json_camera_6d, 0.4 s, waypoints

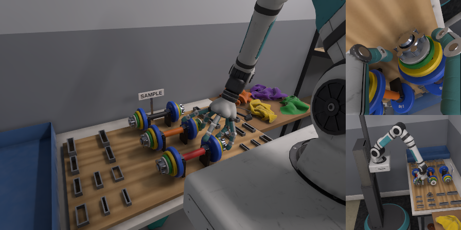R 144 76 766, -38 88 27, -79 -16 -58, 158, tips 0 -42 144, 77 -25 147, 69 95 129, -69 94 129, -78 -25 147. Base. Camera 561, 1 -87 -50
{"arm": {"position": [0.144, 0.076, 0.766], "rotation": [0.471, 0.441, -0.764, -0.795, -0.165, -0.584], "gripper": 0.158, "thumb": [0.000, -0.042, 0.144], "index": [0.077, -0.025, 0.147], "middle": [0.069, 0.095, 0.129], "ring": [-0.069, 0.094, 0.129], "little": [-0.078, -0.025, 0.147]}, "base": [0.000, 0.000, 0.000]}

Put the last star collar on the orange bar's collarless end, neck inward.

{"arm": {"position": [0.161, 0.053, 0.777], "rotation": [0.469, 0.443, -0.764, -0.794, -0.167, -0.584], "gripper": 0.158, "thumb": [0.000, -0.042, 0.145], "index": [0.077, -0.025, 0.147], "middle": [0.069, 0.095, 0.129], "ring": [-0.069, 0.095, 0.129], "little": [-0.078, -0.025, 0.147]}, "base": [0.000, 0.000, 0.000]}
